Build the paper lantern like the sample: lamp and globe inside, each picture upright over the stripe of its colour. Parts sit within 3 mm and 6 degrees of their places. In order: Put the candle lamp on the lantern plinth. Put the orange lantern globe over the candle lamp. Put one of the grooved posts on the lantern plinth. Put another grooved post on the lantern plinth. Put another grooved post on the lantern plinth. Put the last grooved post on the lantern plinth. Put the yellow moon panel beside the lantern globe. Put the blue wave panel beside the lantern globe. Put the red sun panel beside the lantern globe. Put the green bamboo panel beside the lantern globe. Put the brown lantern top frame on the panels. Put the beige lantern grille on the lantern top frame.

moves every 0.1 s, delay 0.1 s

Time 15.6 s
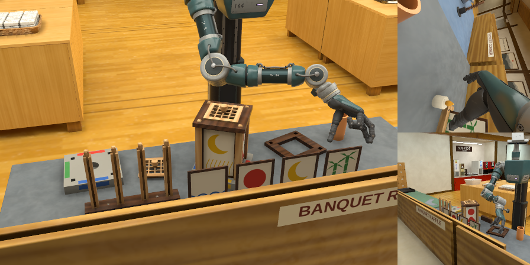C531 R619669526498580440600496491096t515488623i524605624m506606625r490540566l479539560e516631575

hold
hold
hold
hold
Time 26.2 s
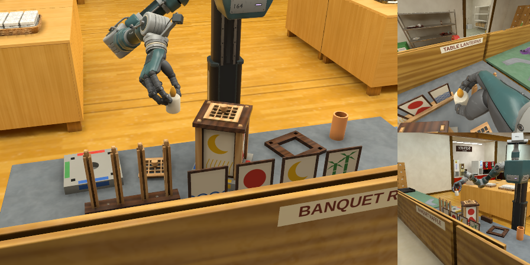C531 R481621507551578465444499417033t516522624i524570626m506570625r490543556l478542550e434618610

R447503508500505501500
R448503510500505501500
R448505512500506500500
R449508513500506500500
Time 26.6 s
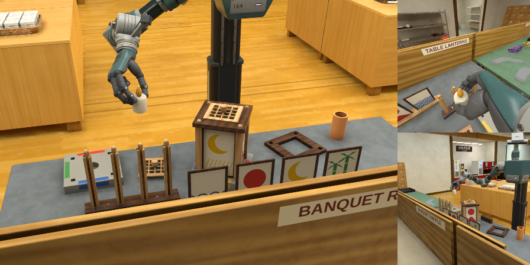C531 R458622510548578461438499422033t516522624i524570626m506570625r490543556l478542550e431617623

R451514514500506501500
R453518515500505501500
R456525516501505500500
R460530515500505500500e505504519
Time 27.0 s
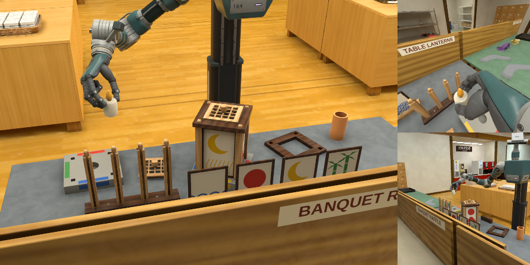C531 R436629516545578457432499427033t516522624i524570626m506570625r490543556l478542550e433619633

R465537514500504500500
R470542513500504500500
R477546511500503501500
R483549510500502501500
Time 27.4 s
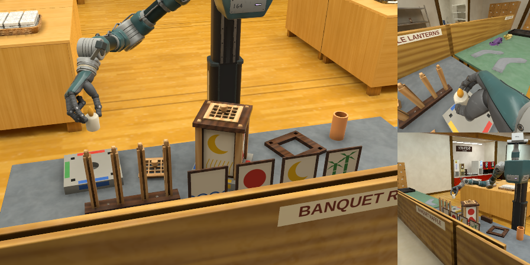C531 R421646521542578454427499432033t516522624i524570626m506570625r490543556l478542550e436622640

R488551508
R492551505500501500500
R497546503
R499537502
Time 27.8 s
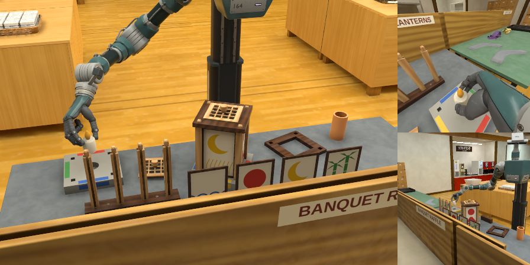C531 R415668524541578454426499433033t516522624i524570626m506570625r490543556l478542550e440627642

R501525501
R501515501
R501506501
hold
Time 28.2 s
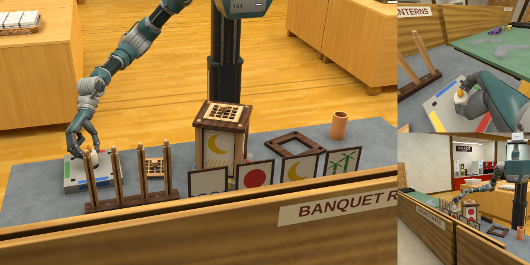C531 R415678524541578453426499433033t516522624i524570626m506570625r490543556l478542550e443630640

hold
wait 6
R502500500
hold
hold
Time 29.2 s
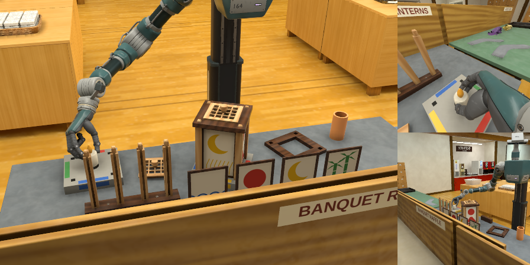C531 R415678524541578453426499433033t516522624i524570626m506570625r490543556l478542550e443630640

hold
R501499499
R501499498499500500500
R501499498
R502499499499500500500
R502501499
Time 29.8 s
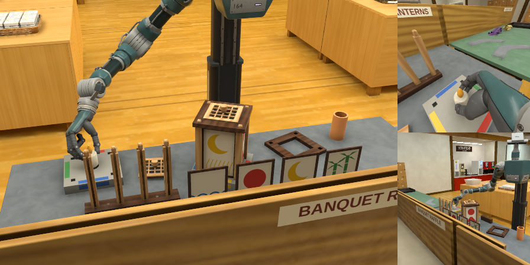C531 R415678523541578453426499433033t516522624i524570626m506570625r490543556l478542550e443630639

R501503500
R501506501
R501508501
R501509501
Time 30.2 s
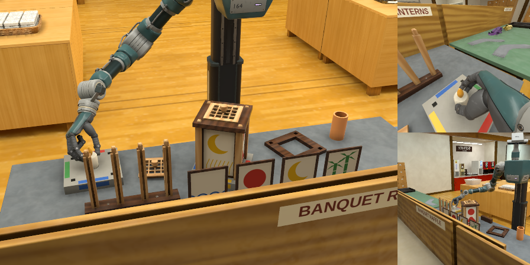C531 R415680523541578452426498433033t516522624i524570626m506570625r490543556l478542550e444631639

R501508501
R502506501
R501505500
hold
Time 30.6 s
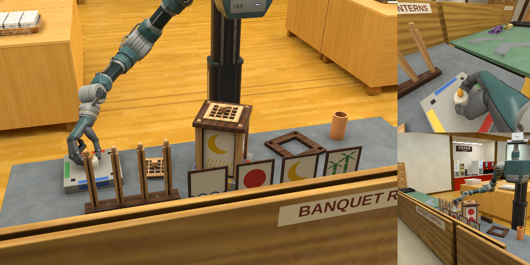C531 R415684523541578452426498433033t516522624i524570626m506570625r490543556l478542550e444631638

hold
R502501501
hold
hold
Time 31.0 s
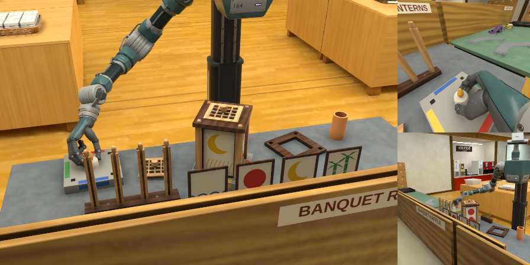C531 R415684523541578452426498433033t516522624i524570626m506570625r490543556l478542550e444632638

Rt501511498i499493498m500496499
Rt500504500i499498500m500499500
Rt500499500i500501500m500501500
Rt500499500i500502500m500501500
Rt500499500i500502500m500502500
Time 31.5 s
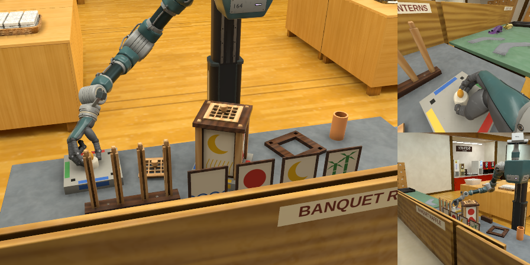C531 R415684523541578452426498433035t516520625i524570626m506571625r490543556l478542550e445632638

Rt500498500i500502500m500503500
R501499500t500495500i500506500m500506500r500499501l500499501
Rt500490500i500512500m500510500r500498504l501497503
Rt499492500m500509500r500499504l500499504
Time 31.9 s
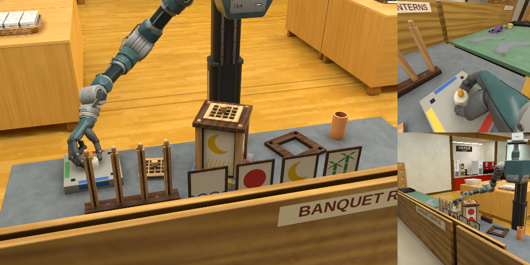C531 R415685523541578452426498433041t516518625i524574626m506574625r490543556l478542551e445632638

Ri499506500r500499507l500499503
Rl501500506
Rr500499505
Rr500500502
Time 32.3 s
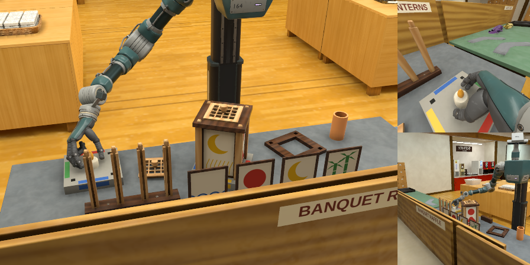C531 R415685523541578452426498433058t515510625i524584626m506583625r490541563l478540555e445632638

Rr500500502
hold
hold
R500494502
R498488504
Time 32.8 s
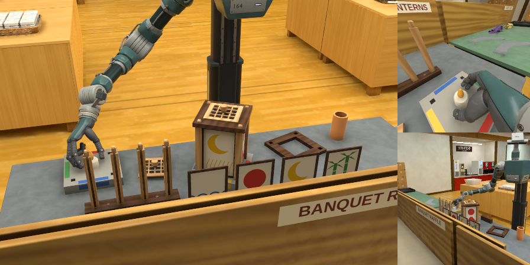C531 R415684523541578452426498433059t515510625i523584626m506583625r490540566l479540559e445632638

R495479507
R494472509t500497500i500504500m500504500
R493467510t500492500i500508500m500508500
R493464510t500493500
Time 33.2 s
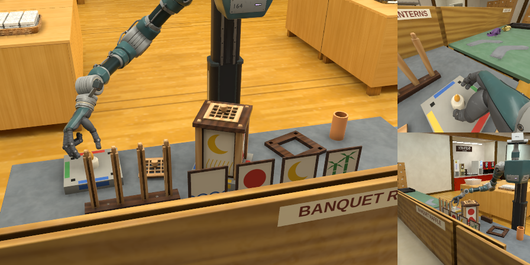C531 R413675526541578452426498433062t515509625i523586626m506585625r490540566l479540559e442629641

R499459508499499500500
R508456505499497500500e488484510
R522461498500494500500
R534469492500492500500
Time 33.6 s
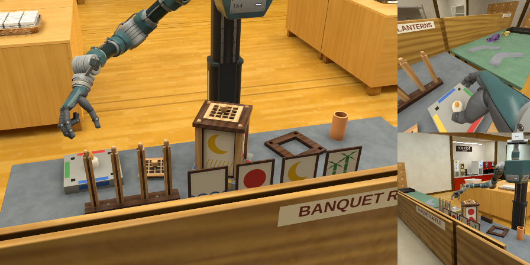C531 R414657529542578453428497431073t515503625i524591626m506591625r490540566l479540559e438623647

R543477488500492500500
R549483486500492500500
R552486487500491500500
R552486489500491500500
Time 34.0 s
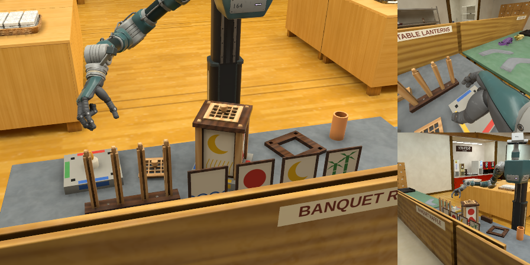C531 R433648523547578459437497423074t515502625i524591626m506591625r490540566l479540559e437622645

R551485491500491500500
R552485492500491500500e496498485
R552486494500491500500
R552486495500491500500
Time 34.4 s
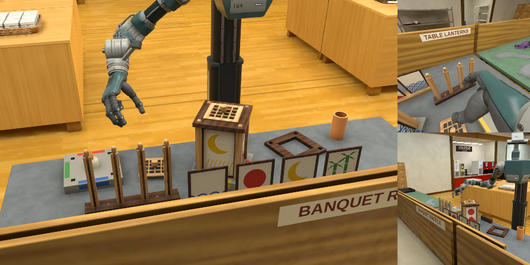C531 R455642520552578466448498415074t515502625i524591626m506591625r490540566l479540559e436623640

R553486497500491499500
R553486499500491499500
R553486501500491500500
R553486502500491500500
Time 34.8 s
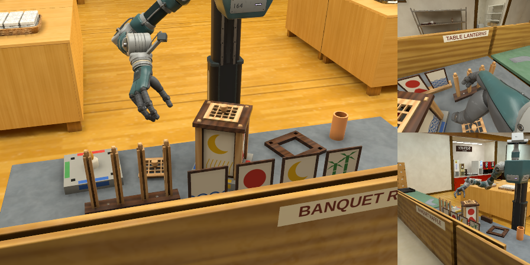C531 R478637519557578473459498409074t515502625i524591626m506591625r490540566l479540559e436624632

R552486503500491500500e501501476
R552486505500491500500e502501475
R552485507499491500500e506503474
R553485509499491500500e510505473
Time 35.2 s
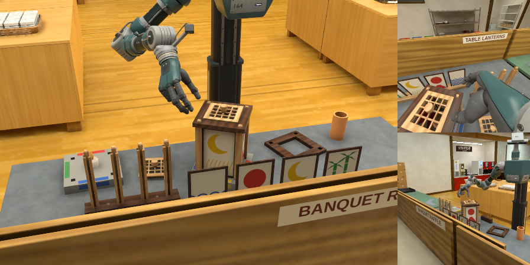C531 R500631520559578481472498404074t515502625i524591626m506591625r490540566l479540559e437625621

R553485511500491500500
R552485512500491499500
R551486513500491499500
R551486515500491500500
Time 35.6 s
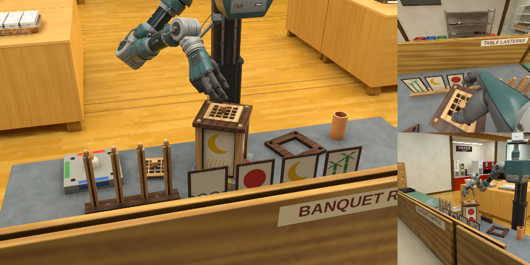C531 R523625525561578489485498401074t515502625i524591626m506591625r490540566l479540559e443628608

R550485517500491500500
R550485518500491500500
R550486520500491500500
R550487522500491500500
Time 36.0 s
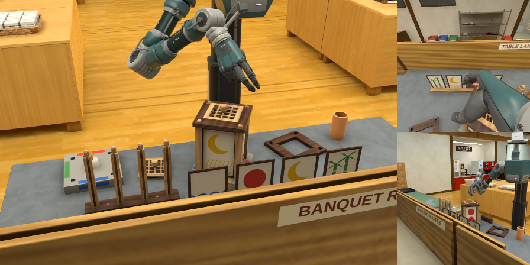C531 R544619532562578497498498400074t515502625i524591626m506591625r490540566l479540559e455632595

R549489523500491500500
R548492524500491500500
R548495526500491500500
R548499527500491500500
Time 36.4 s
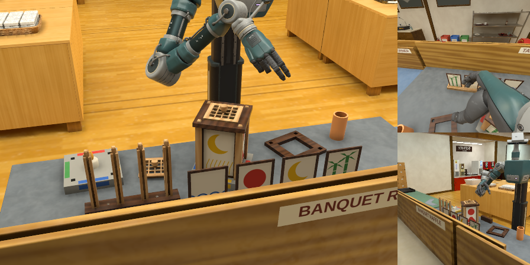C531 R565615542562579505511498401074t515502625i524591626m506591625r490540566l479540559e472635584

R547504528499492500500
R546508529499492500500e531506498
R544514529500492500500e527506503
R542519528500493500500e524508508
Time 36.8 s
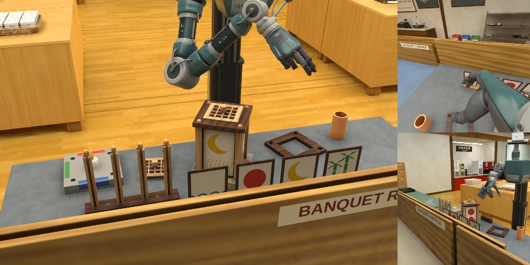C531 R585618553560579512523497403074t515502625i524591626m506591625r490540566l479540559e488637581

R540525527500494500500e519509511
R538530525500494500500e511504503
R535534523500495500500e507503504
R531538520500496499500e508507511
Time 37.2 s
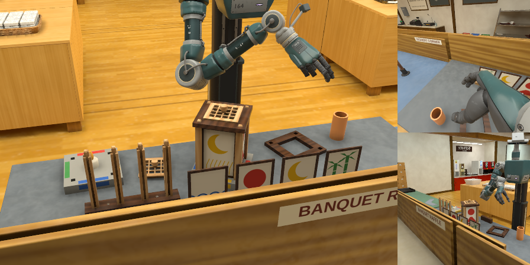C531 R602630564559579518532498405074t515502625i524591626m506591625r490540566l479540559e497640584

R529542519500497499500e508510518
R527544517500497500500
R525545515
R522546513499499500500
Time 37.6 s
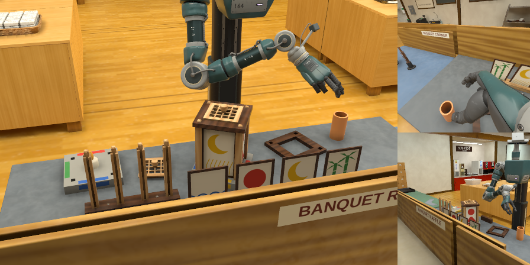C531 R614648571558579521537498407074t515502625i524591626m506591625r490540566l479540559e500643590

R518541510499499500500
R514534507
R509524505e503502505
R505514503e501501502
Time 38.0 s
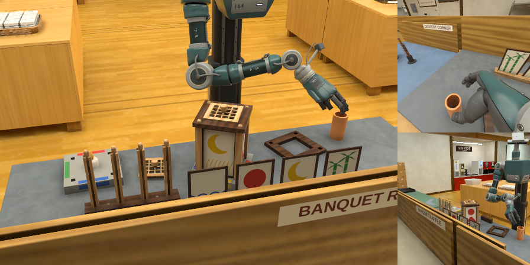C531 R622664575558579521537498407074t515502625i524591626m506591625r490540566l479540559e504646597

R502506502
hold
R500500501
hold
hold
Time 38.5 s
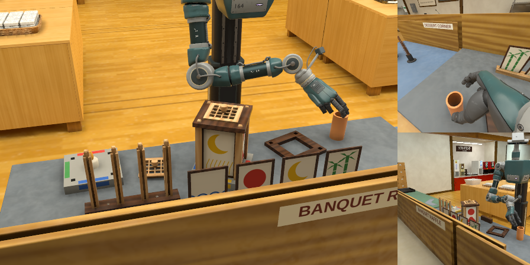C531 R623667575558579521537498407074t515502625i524591626m506591625r490540566l479540559e504647598

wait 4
R500500501
hold
hold
R502504503
R504508504501499500500t500501500m500499500
R506512504t500502500i500501500
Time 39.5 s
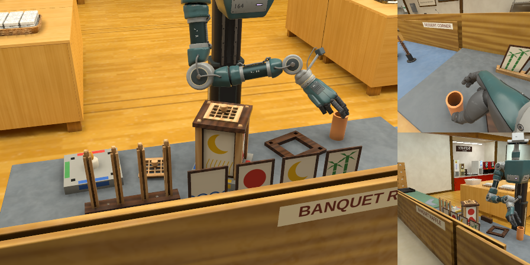C531 R623668576558579521537498407074t515502625i524591626m506591625r490540566l479540559e504647598

R508515504t500506500i500499500m500496500r500500498l500500499
R508516505t500502500i500498500m500498500r500499500l500500501
R508514504t500503500m500496500
R506511503t500503500i500498500m500495500r500500501
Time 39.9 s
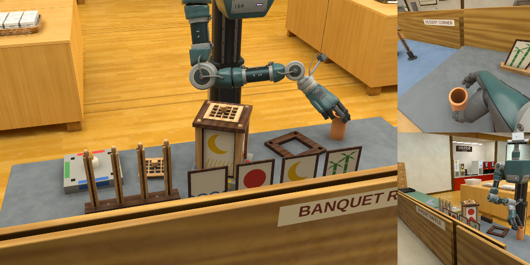C531 R626674577558579522538499407068t515506625i523590626m506588625r490540565l479539559e506647600

R505509503i500498500m500495500
Rt500503500m500495500
Rt500503500i500498500m500495500
R500500501t500503500i500498500m500495500
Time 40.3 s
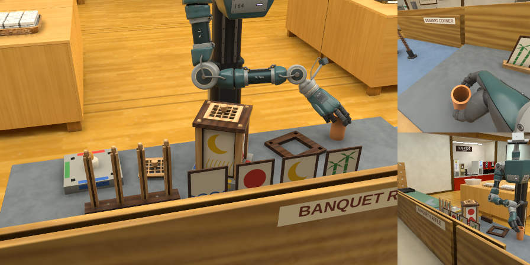C531 R628677577558579522538498407061t515509625i523588626m506582625r490540566l479540560e508648602

Rt500503500m500495500
Rt500503500i500497500m500495500
Rt500504500m500495500
Rm500495500
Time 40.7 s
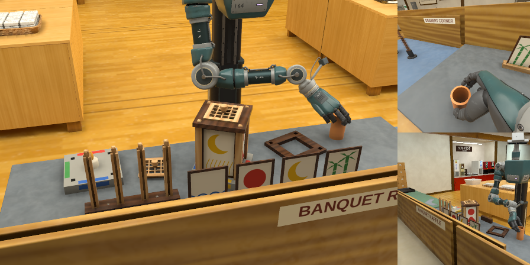C531 R628678577558579522538498407053t515513625i523586626m506576626r490540566l479540560e508648602

Rt500499500i500497500m500499500
hold
Ri500497499m500501499
Ri500497500
Ri500496500
R500499501i500495500
